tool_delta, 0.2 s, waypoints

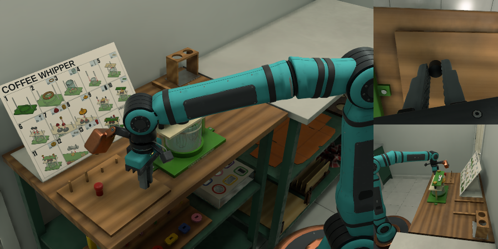R -111 791 850, 0 100 0, -46 0 -89, 17. Base. Camera 847, 0 58 82, 100 0 0

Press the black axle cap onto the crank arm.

R495468442500500500492
